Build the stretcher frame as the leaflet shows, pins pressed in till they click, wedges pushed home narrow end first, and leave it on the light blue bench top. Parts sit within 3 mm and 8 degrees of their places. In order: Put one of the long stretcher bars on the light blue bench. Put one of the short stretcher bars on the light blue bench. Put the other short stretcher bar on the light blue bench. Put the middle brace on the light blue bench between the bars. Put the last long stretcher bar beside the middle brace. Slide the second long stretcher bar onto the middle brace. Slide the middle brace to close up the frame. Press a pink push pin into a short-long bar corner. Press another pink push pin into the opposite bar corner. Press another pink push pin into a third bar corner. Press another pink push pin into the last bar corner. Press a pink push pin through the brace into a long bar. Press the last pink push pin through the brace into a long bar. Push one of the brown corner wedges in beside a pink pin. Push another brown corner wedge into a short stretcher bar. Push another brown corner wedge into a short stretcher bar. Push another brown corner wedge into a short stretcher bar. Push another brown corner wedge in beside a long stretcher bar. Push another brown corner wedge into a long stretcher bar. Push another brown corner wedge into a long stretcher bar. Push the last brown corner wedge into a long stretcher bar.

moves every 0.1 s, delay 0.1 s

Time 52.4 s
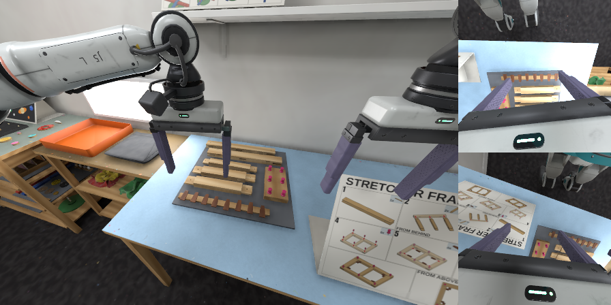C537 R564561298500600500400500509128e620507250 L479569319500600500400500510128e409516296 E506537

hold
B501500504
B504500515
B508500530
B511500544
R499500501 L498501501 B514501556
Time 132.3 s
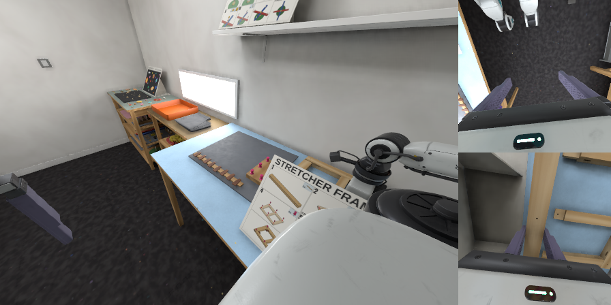C535 R590618324500600499574500567045e622532258 L416570270500600500429500429128e389517201 E455535

R504536508501499501500e502508514
R504534508e501498519
R503526505
R501516502
R501508501
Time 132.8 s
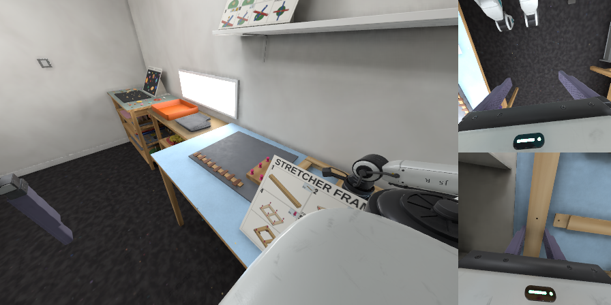C535 R592635327499600500573501568045e622534267 L416570270500600500429500429128e389517201 E455535

R501503501
R502501503
R505501504
R506501506
R507501506
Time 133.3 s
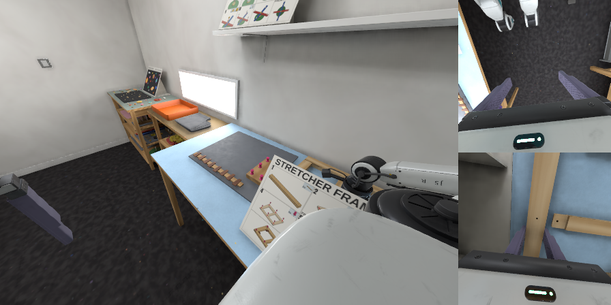C535 R593637329499600500573501568045e623535269 L416570270500600500429500429128e389517201 E455535

R507501506
R507501506
R507501506
R507501507
R509501508
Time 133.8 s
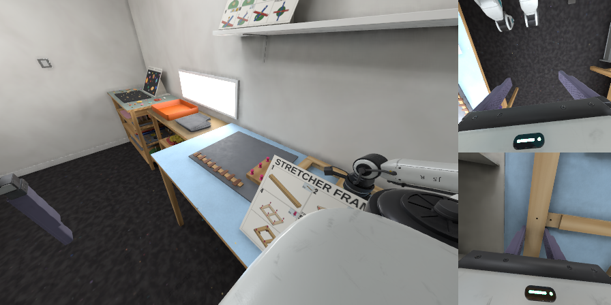C535 R596637332499600500573501568045e623535270 L416570270500600500429500429128e389517201 E455535

R510501508
R510501508
R510501508e500505502
R510501508e500505502
R509501507e500503502
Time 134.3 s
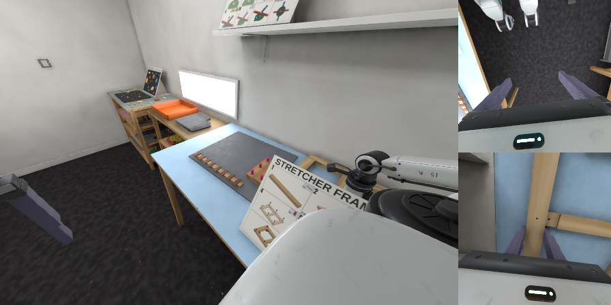C535 R601637336499600500573501568045e622535272 L416570270500600500429500429128e389517201 E455535

R506501505e500502501
R504501503
hold
hold
R501501501
hold
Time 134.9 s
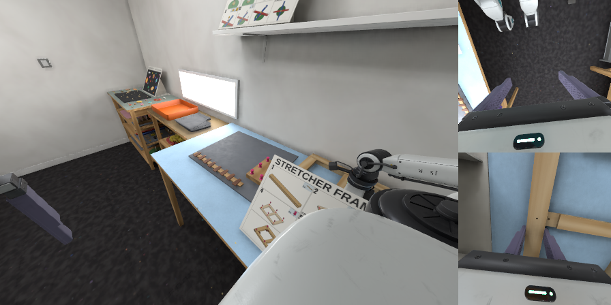C535 R603636337499600500573501568045e622536273 L416570270500600500429500429128e389517201 E455535

R501501501500501500514
hold
hold
hold
R500501500
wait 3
R499500500
R499500499500499499500
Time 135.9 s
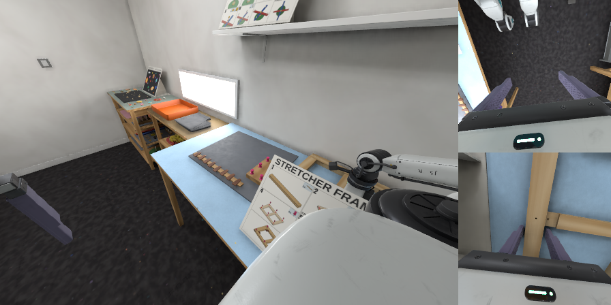C535 R603637338499600500574501568059e622536273 L416570270500600500429500429128e389517201 E455535

R499500499
hold
hold
R500500500500500500460
R500500500500500500460
R500500500500500500460
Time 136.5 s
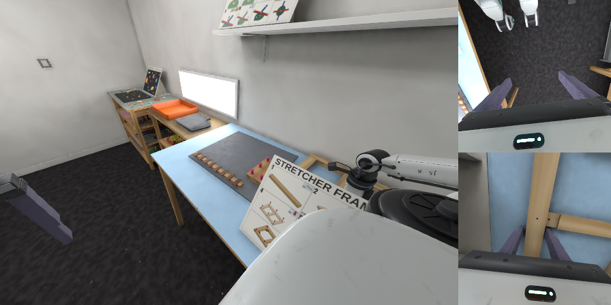C535 R603637337500600500573500568059e622536273 L416570270500600500429500429128e389517201 E455535

R500500500500500500460
R500500500500500500490
R500500500500500500490
R500500500500500500490
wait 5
R500500499
R501500499
R501500498
hold
hold
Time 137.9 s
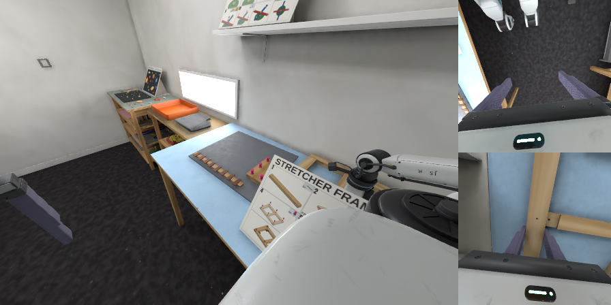C535 R603637337500600500573500568045e622536272 L416570270500600500429500429128e389517201 E455535

hold
hold
hold
R501500499
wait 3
R501500500
hold
hold
R501500500
R503500501
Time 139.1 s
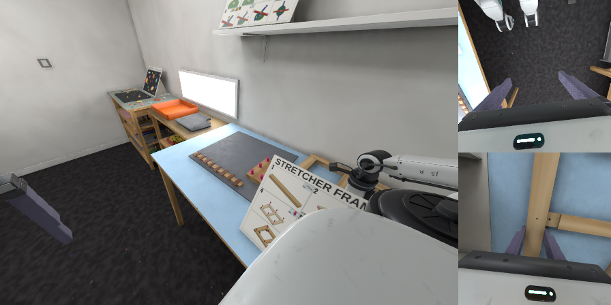C535 R603637337500600500573500569045e622536272 L416570270500600500429500429128e389517201 E455535

R504500503
R504500504
hold
hold
hold
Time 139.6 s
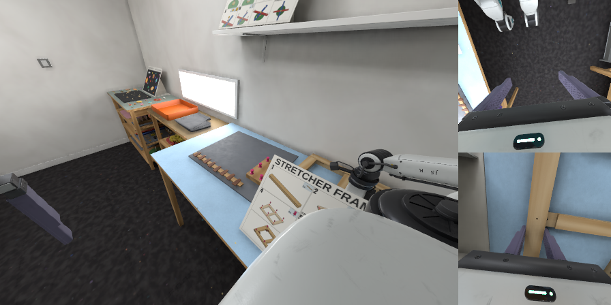C535 R605637338500600500573500568045e622536273 L416570270500600500429500429128e389517201 E455535

R501500502
R502500503
R504501505500501500500
R506501506
R508501507
R508501507500500500500
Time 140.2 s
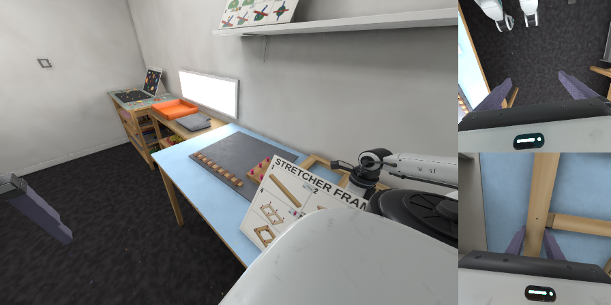C535 R606637340500600500574500567045e622536274 L416570270500600500429500429128e389517202 E455535

R507501507500501500500
R506501506e500505503
R506501506
R506501505
R505501504
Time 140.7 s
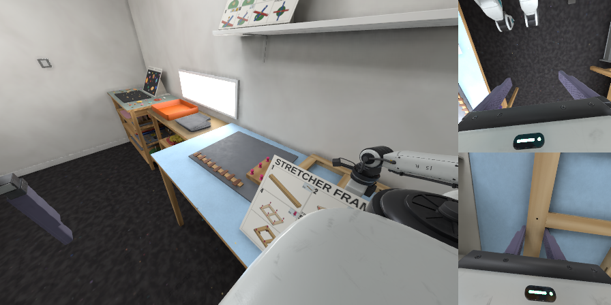C535 R609637343500600500575500567045e622538276 L416570270500600500429500429128e389517201 E455535

hold
hold
R501501501
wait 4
R500501500500500500514
hold
hold
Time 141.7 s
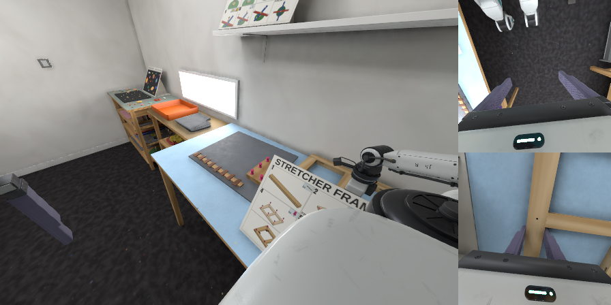C535 R611637344500600500574500567045e622538277 L416570270500600500429500429128e389517201 E455535

hold
hold
hold
R500498500
R500496500
R500489500
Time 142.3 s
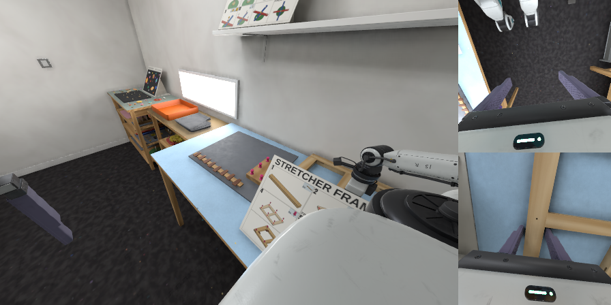C535 R611637344500600500574500567059e622538277 L416570270500600500429500429128e389517201 E455535

R500482500500501500500
R501476501500503500500
R502475504500506500490e500496496
R505481509500514500500e500500501
R508488513500521500500
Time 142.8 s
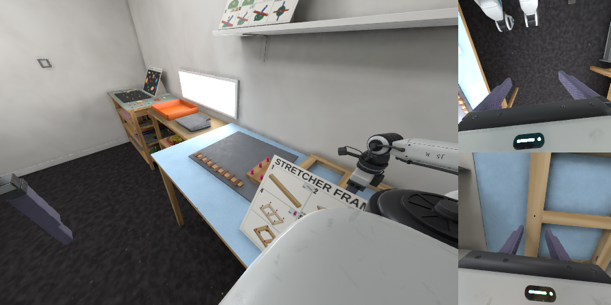C535 R611626345500600500579500561059e622535274 L416570270500600500429500429128e389517201 E455535

R510492516500526500500
R512494519500529500500
R512496519500529500500
R512496519500529499500e497503517
R512495519500529499500e497505516
